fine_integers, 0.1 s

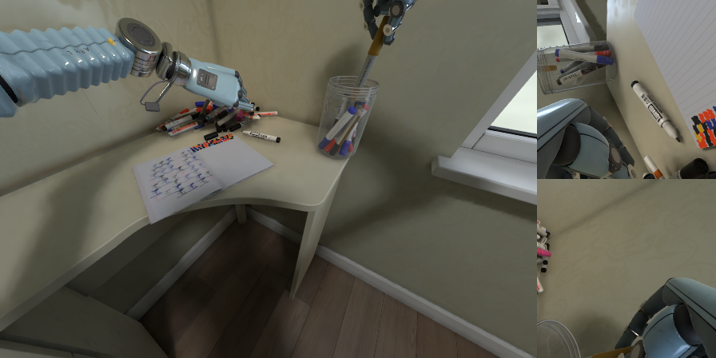R 655 -306 259, 24 -37 -90, 97 18 19, 0, tips 16 68 128, 18 98 127, 7 69 66, -10 65 57, -22 63 50. L 823 -36 85, 83 -15 -54, 30 93 22, 6, tips 17 -67 126, 17 -111 127, 6 -70 81, -9 -63 72, -20 -61 63. Camera 276 -18 275, 74 -15 -66, -21 -98 0
65499,-30558,25894,17653,20364,-1737,0,1605,6776,12796,1844,9815,12726,733,6891,6588,-957,6520,5704,-2155,6266,5023,82281,-3577,8514,4591,20896,501,649,1744,-6729,12634,1657,-11071,12731,649,-6985,8132,-917,-6265,7200,-2034,-6107,6256

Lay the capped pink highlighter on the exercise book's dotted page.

65741,-30307,24781,18037,20165,-1764,0,1750,8073,12397,2034,8405,12220,736,6883,6548,-982,6545,5696,-2134,6232,5045,83125,-3712,7858,4629,20852,477,676,1679,-6725,12633,1652,-11065,12734,654,-6988,8141,-960,-6308,7106,-1975,-6137,6251
